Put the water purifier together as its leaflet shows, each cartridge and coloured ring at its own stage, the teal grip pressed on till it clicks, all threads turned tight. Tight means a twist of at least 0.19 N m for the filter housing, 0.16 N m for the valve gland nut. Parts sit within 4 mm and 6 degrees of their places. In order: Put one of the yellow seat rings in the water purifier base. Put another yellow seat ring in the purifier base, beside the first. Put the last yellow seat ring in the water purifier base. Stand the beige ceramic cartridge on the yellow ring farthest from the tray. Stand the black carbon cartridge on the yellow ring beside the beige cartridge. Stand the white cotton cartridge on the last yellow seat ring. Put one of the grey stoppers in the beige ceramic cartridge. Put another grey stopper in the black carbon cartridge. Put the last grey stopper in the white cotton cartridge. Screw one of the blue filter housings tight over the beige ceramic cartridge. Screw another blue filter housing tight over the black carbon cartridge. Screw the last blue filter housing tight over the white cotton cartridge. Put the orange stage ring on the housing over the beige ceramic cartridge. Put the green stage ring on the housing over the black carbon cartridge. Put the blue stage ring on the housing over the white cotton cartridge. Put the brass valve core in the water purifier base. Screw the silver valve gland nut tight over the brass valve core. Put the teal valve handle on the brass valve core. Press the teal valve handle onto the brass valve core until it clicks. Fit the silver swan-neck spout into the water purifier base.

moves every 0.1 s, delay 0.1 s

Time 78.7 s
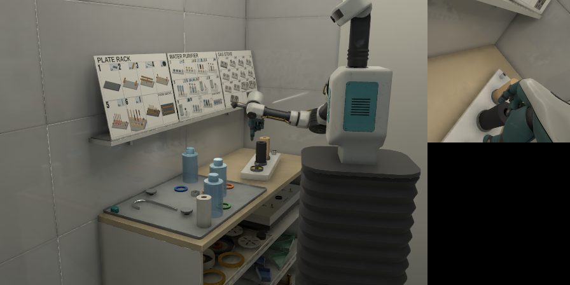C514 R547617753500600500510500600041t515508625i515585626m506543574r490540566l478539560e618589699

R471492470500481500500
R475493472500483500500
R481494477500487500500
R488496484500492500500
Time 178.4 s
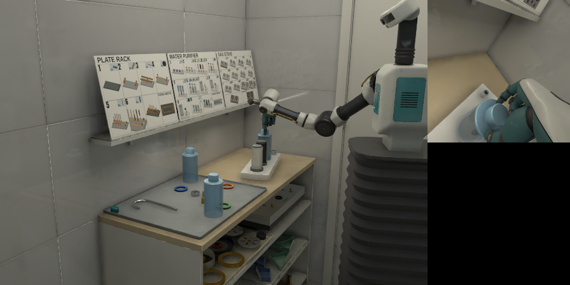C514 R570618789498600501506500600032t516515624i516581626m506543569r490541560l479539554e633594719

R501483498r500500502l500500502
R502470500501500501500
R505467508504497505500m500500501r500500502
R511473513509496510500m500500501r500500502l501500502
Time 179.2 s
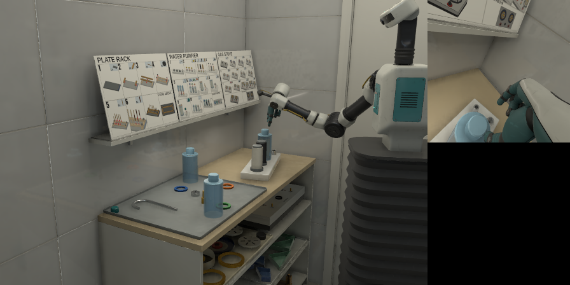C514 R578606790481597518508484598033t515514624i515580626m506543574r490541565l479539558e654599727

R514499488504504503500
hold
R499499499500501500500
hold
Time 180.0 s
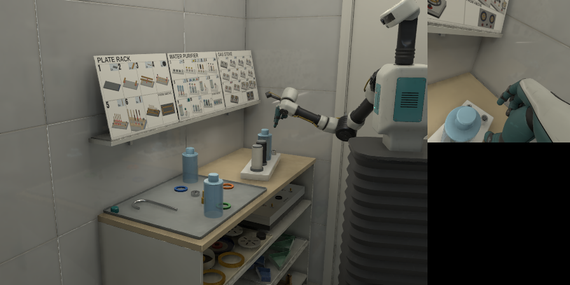C514 R581606786477594523513479597033t515514624i515580626m506543574r490541566l479539560e655601725

B531527550
B537534561
B541537567
B540537567
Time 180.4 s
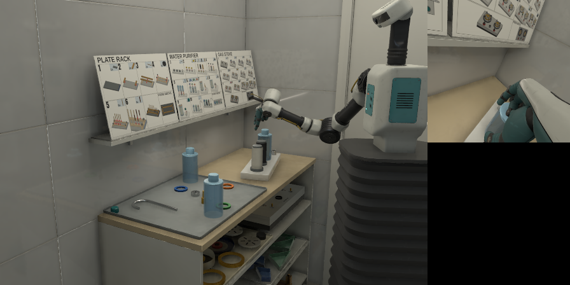C514 R542606761474595520498479598033t515514624i515580626m506543574r490541566l479539560e622601710

B538535563
B531528552
B523520538
B511510520
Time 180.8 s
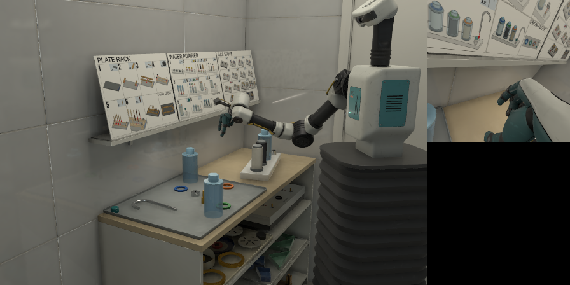C514 R504606725472595516482478596033t515514624i515580626m506543574r490541566l479539560e595600693

hold
hold
hold
hold
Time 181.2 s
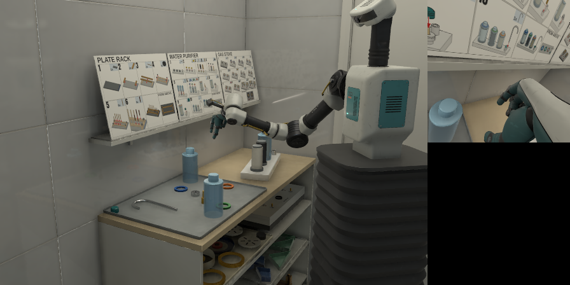C514 R502606723471595515480479596033t515514624i515580626m506543574r490541566l479539560e594600692

hold
hold
hold
hold
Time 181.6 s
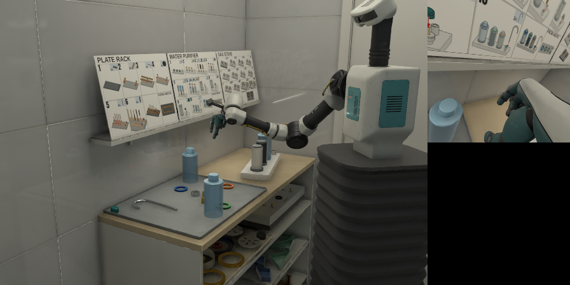C514 R500606721471595515479479596033t515514624i515580626m506543574r490541566l479539560e593601691

hold
hold
R501500499
R501509502498499501500
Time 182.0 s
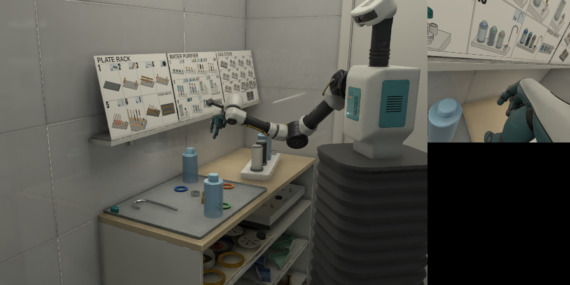C514 R501606722471595515480479596033t515514624i515580626m506543574r490541566l479539560e593601691

R500520506496497503500
R499533510493495505500
R498542513491493507500
R495546514489492508500
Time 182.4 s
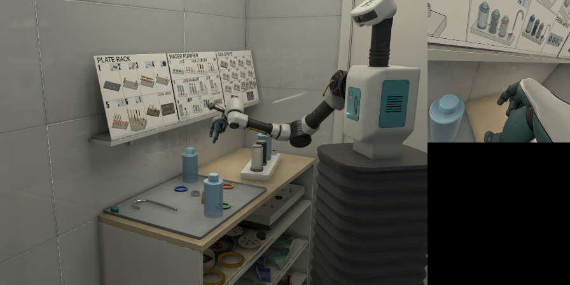C514 R500616724466594507476484596033t515514624i515580626m506543574r490541566l479539560e601600698

R489542512488492508500
R477524505489493508500
R467502497491494508500
R462481490494495506500
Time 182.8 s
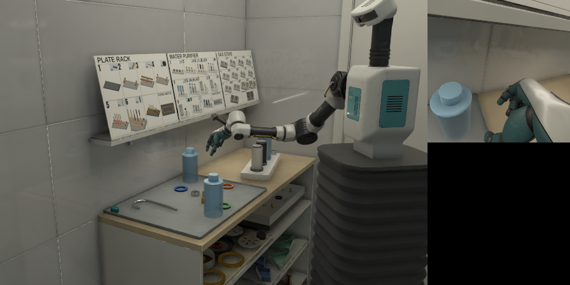C514 R493630728457590489467496594033t515514624i515580626m506543574r490541566l479539560e601599698

R464471487496497503500
R471475487498498502500
R479484490499499501500
R489493494
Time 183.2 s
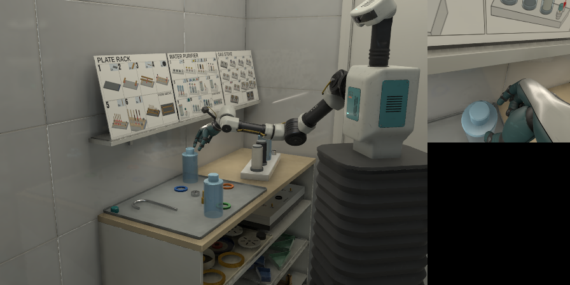C514 R480622723454587482463500593033t515514624i515580626m506543574r490541566l479539560e589598691

hold
hold
hold
R497502500500500501500
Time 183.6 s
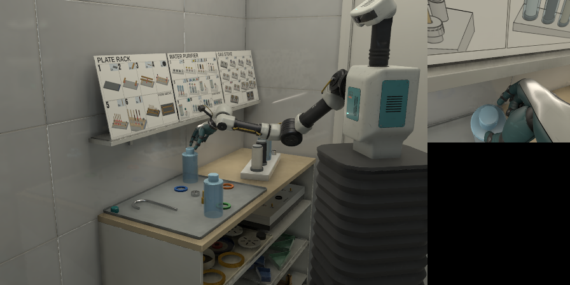C514 R478621722454587482463500593033t515514624i515580626m506543574r490541566l479539560e587598690

R493507499
R492510498
R493510496
R496505497
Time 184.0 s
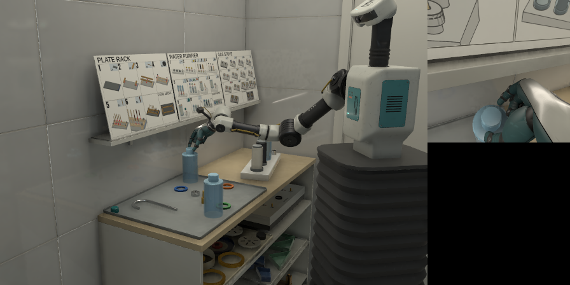C514 R475624722453586481463500593033t515514624i515580626m506543574r490541566l479539560e584598687

hold
hold
Rt500506500i500494500
Rt500512500i500488500
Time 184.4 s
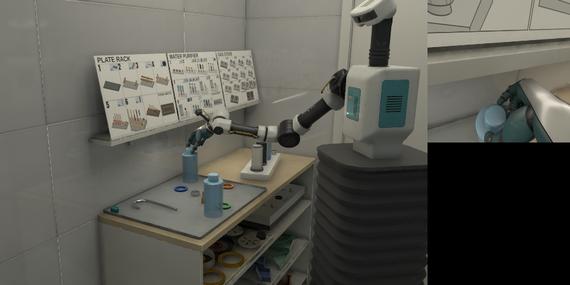C514 R474625722453586481463500593032t515514624i515579626m506543574r490541566l479539560e584598686

Rt500512500i500488500
Rt500511500
Rt500501499i500496499
Rt501506498i501490497m500500498r500500498l500500498
Rt501512497i502485496m500500497r500500497l501500497
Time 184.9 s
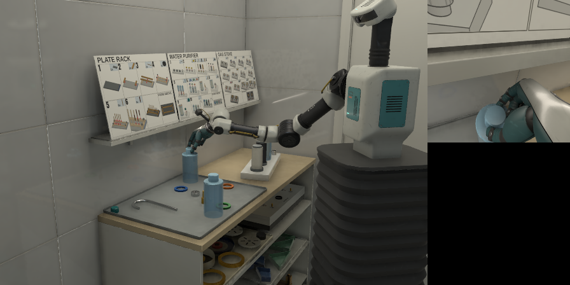C514 R474625722453586481463500593022t515521625i515572626m506543574r490541566l479539560e584598686

Rt501515497i502485496m500500497
Rm500500497r500500497l501501497
Rt501515497m500500497r500500497
Rm500500497l500500498
Rm500500497r500500497l500500498
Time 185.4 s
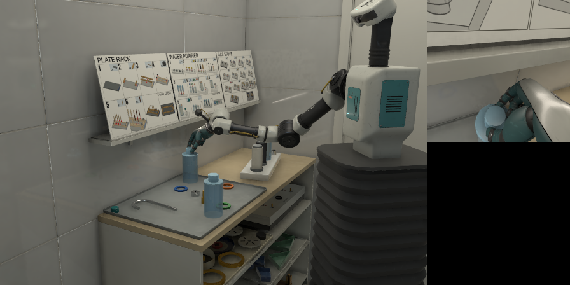C514 R474625722453586481463500593021t515521624i516570625m506543569r490541561l479540555e584598686

hold
Rm500500497r500500497l500501498
R504494500
R509487501m500500497r500501498l500501498
R516484496499497501500
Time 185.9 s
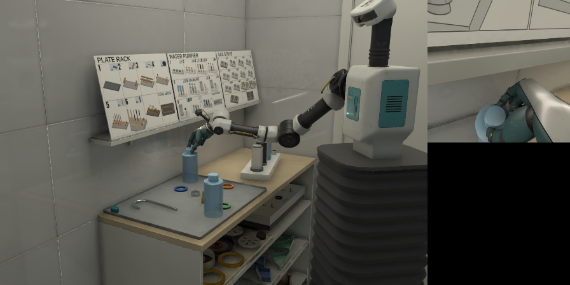C514 R475625722453587481463500593021t515521624i516570625m506543565r490540558l479541553e585598687

R523486483498492502500
R528492468496488503500m500501499r499501499l500501499
R529496458494485503500
R527495455494483502500
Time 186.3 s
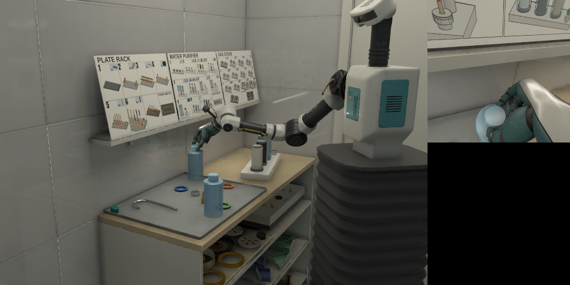C514 R484621714453584473453502588021t514521624i516570625m506544563r490542557l478542551e599599697

R524491458495481502500i501486497m500501499r500501499
R518481465498481501500
R513471474501480499500
R507462482503481498500
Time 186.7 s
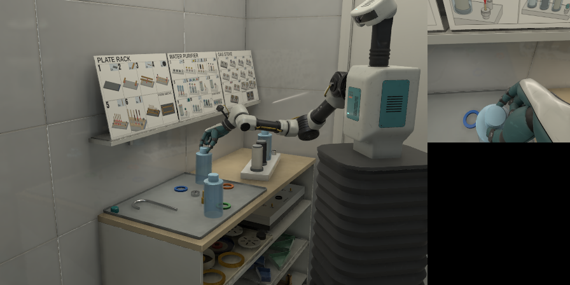C514 R493617699460582459433504574022t514521624i515570625m506545562r490543556l478542551e609591708

R503456488505481498500
R499451493507481498500
R497449497508482497500
R495447500509483497500
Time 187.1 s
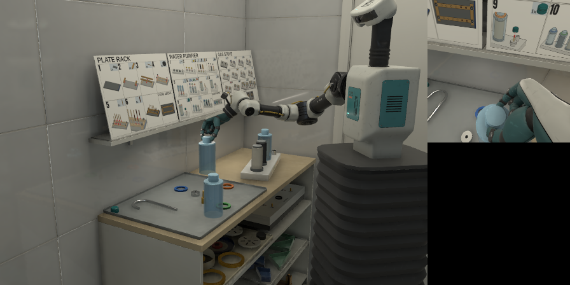C514 R494600695474587457416502555022t514521624i515570625m506545562r490543556l478542551e605576717

R494448502509484497500
R494453503508485498500
R495462502507488498500
R497474501505493498500
